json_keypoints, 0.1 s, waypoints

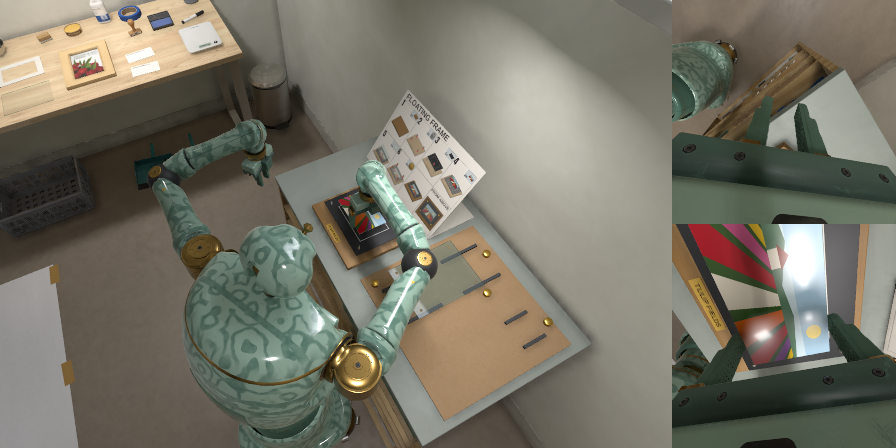R 550 31 88, -1 1 -100, 89 -45 -2, 99. L 452 391 125, 1 -1 -100, 98 18 1, 28. Base. Camera -97 -354 1201, 43 34 -84, 60 -80 -2
{"right": {"points": [551.2, 30.0, 207.8, 496.2, 57.5, 88.8, 602.9, 4.4, 86.9]}, "left": {"points": [451.7, 392.0, 245.1, 475.9, 395.4, 125.2, 429.0, 387.1, 125.0]}, "base": [0.0, 0.0, 0.000]}

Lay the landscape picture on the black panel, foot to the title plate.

{"right": {"points": [556.3, 25.6, 177.3, 503.4, 52.4, 58.2, 605.7, 0.4, 56.4]}, "left": {"points": [451.8, 391.9, 244.9, 476.1, 395.3, 125.0, 429.2, 387.0, 124.8]}, "base": [-0.3, 0.0, 0.000]}
